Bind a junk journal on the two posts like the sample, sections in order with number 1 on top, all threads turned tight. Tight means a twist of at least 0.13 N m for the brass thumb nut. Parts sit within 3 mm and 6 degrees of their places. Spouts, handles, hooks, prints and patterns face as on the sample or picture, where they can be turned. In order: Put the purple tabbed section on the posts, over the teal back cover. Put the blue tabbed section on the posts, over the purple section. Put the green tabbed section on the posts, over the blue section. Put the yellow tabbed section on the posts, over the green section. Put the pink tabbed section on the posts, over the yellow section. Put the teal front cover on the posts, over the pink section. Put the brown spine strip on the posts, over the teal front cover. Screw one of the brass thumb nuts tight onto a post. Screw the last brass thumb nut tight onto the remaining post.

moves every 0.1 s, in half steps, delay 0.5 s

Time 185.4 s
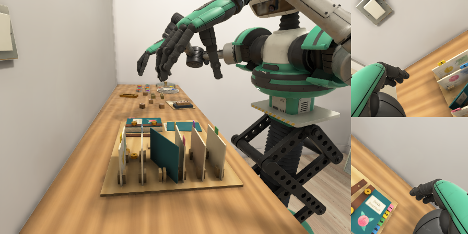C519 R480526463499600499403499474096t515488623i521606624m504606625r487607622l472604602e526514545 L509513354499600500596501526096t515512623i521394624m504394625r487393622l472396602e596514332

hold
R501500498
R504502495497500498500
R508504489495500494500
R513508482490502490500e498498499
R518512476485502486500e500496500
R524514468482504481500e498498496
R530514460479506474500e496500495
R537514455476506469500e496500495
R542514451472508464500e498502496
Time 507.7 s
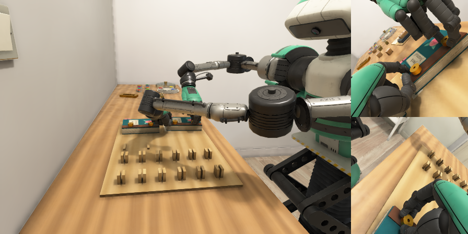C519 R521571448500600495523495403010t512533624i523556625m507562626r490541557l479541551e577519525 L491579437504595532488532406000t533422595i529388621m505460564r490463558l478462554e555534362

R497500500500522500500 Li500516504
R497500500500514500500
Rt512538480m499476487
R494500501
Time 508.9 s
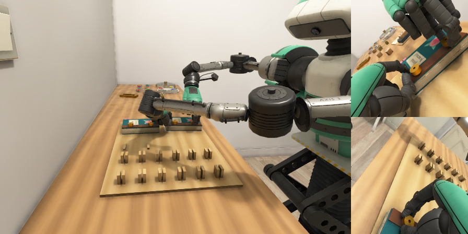C519 R522571448499600495505495400011t511533624i521556624m509562626r490543556l478542551e582520527 L491579438504595532488532406000t533422595i529390620m505460564r490463558l478462554e555534362

Rt509529487i497491496m499481491
Rt503511497i500496499m500493498
Rt500499500i501499500m501500500
Rt500499500i501500500m501501500
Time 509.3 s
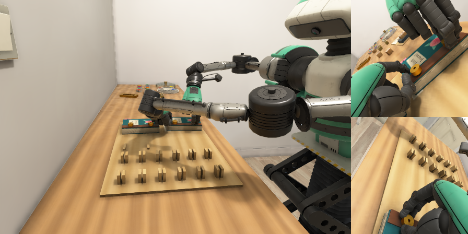C519 R521571448497600494492494400009t512534623i525554624m506562626r490543556l478542551e585520528 L491578438504595532488532406000t533422595i529390621m505460564r490463558l478462554e555534362

R500500500t501499499i501501499m500502499
Rt501499499i500502499m500502499
Rt501496500i500507500m500505500r500499501l500499501
Rt502491501i500512501m501509500r500499502l501497503
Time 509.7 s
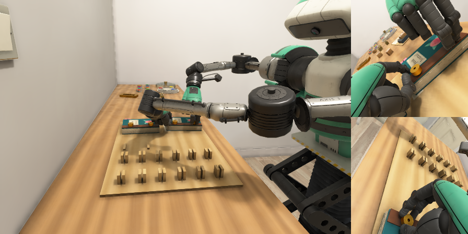C519 R521571448497600494492494400011t512533624i525556625m505562626r490543556l478542551e585520528 L491578438504595532488532406000t533422595i529390621m505460564r490463558l478462554e555534362

Rt502493501i499510501m501506500r500498506l500498505
Ri498506501m500502500r500499504
Rl500500502
Ri499501500r500498503l501500502
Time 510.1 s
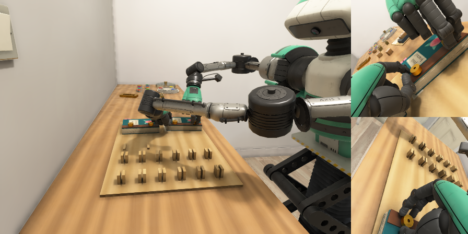C519 R521571448497600494492494400015t512531623i526557624m506564626r490543556l478542551e585520528 L491578438504595532488532406000t533422595i529390621m505460564r490463558l478462554e555534362

Rr500498503
Rt500501500r500499503
Rl500500502
Rr500501501
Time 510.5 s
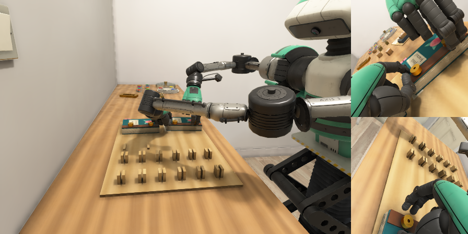C519 R522571448497600494492494400032t514523624i525569625m506571626r490541561l478539556e585520529 L491578438504595532488532406000t533422595i529390621m505460564r490463558l478462554e555534362

Rr500501501l500500502 Li499517504
Rr500501501
hold
R497502500
R497502500501500498500
R497502500
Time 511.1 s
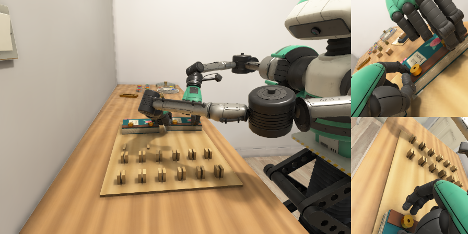C519 R522571448497600494492494400032t515523624i524570625m506571626r490540565l479539559e585520529 L491578438504595532488532406000t533422595i529390621m505460564r490463558l478462554e555534362

hold
hold
R499484502t500497500i500503500m500502499
R498464503t500491500i500509500m500508499 L500514497i498516505
R498448509i500509500 L500498497494500501500
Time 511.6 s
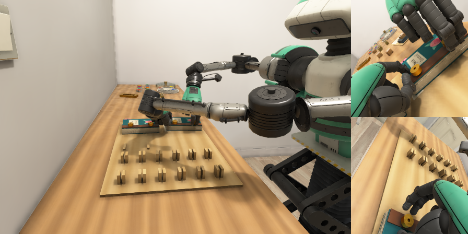C519 R521571448498600495492495400032t515523624i524570625m506571626r490540566l479539560e585520528 L491578438504595532488532406000t533422595i529391621m505460564r490463558l478462554e555534362

R496440515 L501480496496500502500
R496430522 L501466488497500500500
R496424525 L503458477500500500500i500509502e493480457
R497422528 L506456459i501499500e494480435
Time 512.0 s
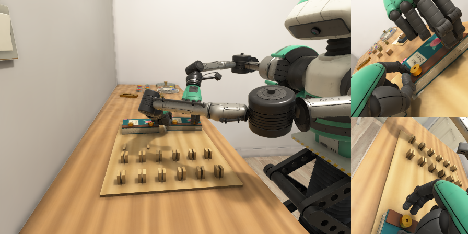C519 R521569448498600495492495400035t514522624i524572625m506572625r490540566l479539560e585520528 L491578438504595532488532406000t533422595i529391621m505460564r490463558l478462554e555534362

R497426528e503482500 L511458443i501490497e498486423
R498452519 L513458430i501488497e505490418
L514458422i500491497e510488417
L513460417501500498500i501493497e513488420
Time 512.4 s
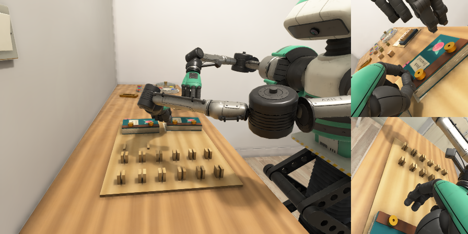C519 R521555452498600495492495400049t515515624i524579625m506579625r490540566l479539560e586518529 L491573436505595532488532406000t533422595i527406626m505460564r490463558l478462554e554533359

L514460415e517488425
L514460415e522488431
L513464420
L508478450i500499500
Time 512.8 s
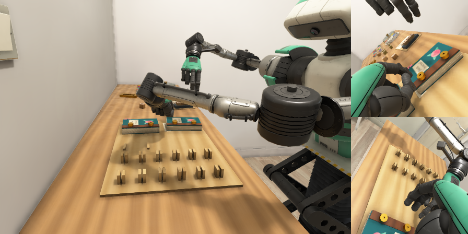C519 R520542456498600495492495400049t515515624i524579625m506579625r490540566l479539560e587515529 L493565425504595532488532406000t533422595i528398624m505460564r490463558l478462554e554529343

L504494485
L502500501
hold
hold
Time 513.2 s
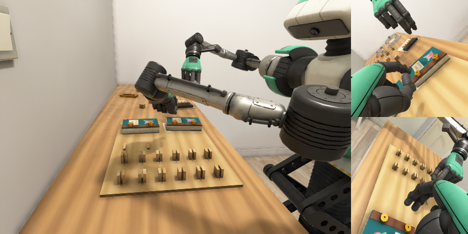C519 R520542457498600495492495400049t515515624i524579625m506579625r490540566l479539560e587515529 L496556407504595532488533406000t533422595i529391621m505460564r490463558l478462554e558527326

hold
R501498498 L500500500
R501498498
hold
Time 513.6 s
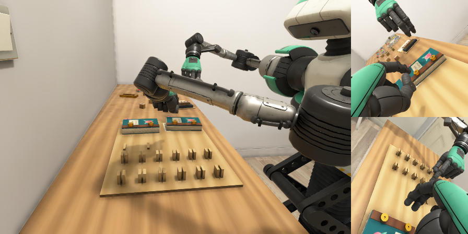C519 R520542457498600495492495400049t515515624i524579625m506579625r490540566l479539560e587515529 L497553401504595532488533406000t533422595i529390621m505460564r490463558l478462554e559526321

hold
Lt500502502i499500500
Lt499516516i497501501m500502511r500502504l501501501
Lt494543529i495503502m500490540r500501529l502505514
Lt489568527i494505503m499459556r498479555l500495540
